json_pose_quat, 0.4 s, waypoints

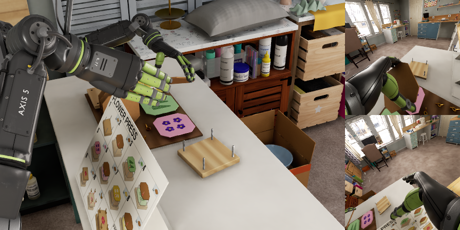R 412 -239 479, 38 68 -63, 82 -56 -11, 96, tips 15 -12 123, 21 106 124, 4 106 125, -13 107 122, -28 104 102. L 552 274 181, -10 -55 -83, -87 45 -19, 96, tips 16 25 115, 21 -112 121, 4 -111 123, -12 -115 116, -28 -104 103. Base. Camera 357 -999 870, 13 83 -54, 98 -17 -4
{"right": {"position": [0.412, -0.239, 0.479], "rotation": [0.243, -0.808, -0.402, -0.355], "gripper": 0.096, "thumb": [0.015, -0.012, 0.123], "index": [0.021, 0.106, 0.124], "middle": [0.004, 0.106, 0.125], "ring": [-0.013, 0.107, 0.122], "little": [-0.028, 0.104, 0.102]}, "left": {"position": [0.552, 0.274, 0.181], "rotation": [0.190, 0.474, -0.830, 0.225], "gripper": 0.096, "thumb": [0.016, 0.025, 0.115], "index": [0.021, -0.112, 0.121], "middle": [0.004, -0.111, 0.123], "ring": [-0.012, -0.115, 0.116], "little": [-0.028, -0.104, 0.103]}, "base": [0.000, 0.000, 0.000]}

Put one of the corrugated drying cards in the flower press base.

{"right": {"position": [0.412, -0.240, 0.479], "rotation": [0.244, -0.808, -0.402, -0.355]}, "left": {"position": [0.582, 0.205, 0.178], "rotation": [0.126, 0.386, -0.901, 0.152], "thumb": [0.016, 0.024, 0.115], "index": [0.021, -0.107, 0.123], "middle": [0.004, -0.111, 0.122]}}
